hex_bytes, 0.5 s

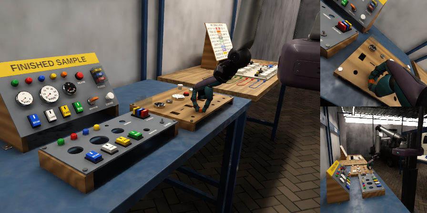R 169 318 901, 0 100 0, -82 0 58, 9, tips 15 35 124, 24 58 126, 7 60 125, -10 40 63, -21 39 57. Base. Camera 335, 1 33 94, 100 -4 0

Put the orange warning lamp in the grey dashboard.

8037FD73B800800800FFF8008008008057EA7FC7F57E77FB8017FF7CE8098107E4800800800
